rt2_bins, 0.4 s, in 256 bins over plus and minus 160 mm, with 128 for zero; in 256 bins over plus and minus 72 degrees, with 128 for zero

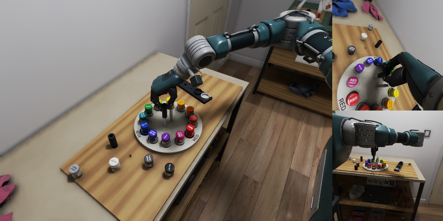R 529 -107 139, 0 0 -100, 81 59 0, 8, tips 15 33 124, 24 55 126, 6 57 126, -10 43 56, -22 42 51. Base. Camera 233 289 609, 42 -57 -71, -82 -58 -1

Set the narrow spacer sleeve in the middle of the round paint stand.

0 127 128 96 128 128 128 255 128 128 128 128 128 128 128 128 128 128 128 128 128 128 128 128 128 128
